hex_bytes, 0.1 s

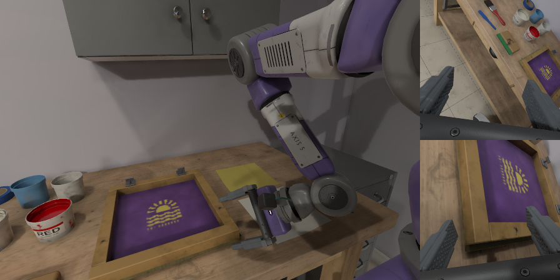R 38 336 369, -79 53 30, -24 -72 65, 94. L -62 -15 -191, -62 63 46, 36 -28 89, 94. Camera 1264, -1 33 94, 100 4 0

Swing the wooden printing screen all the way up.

7D380682F800800800000800800800800800800000
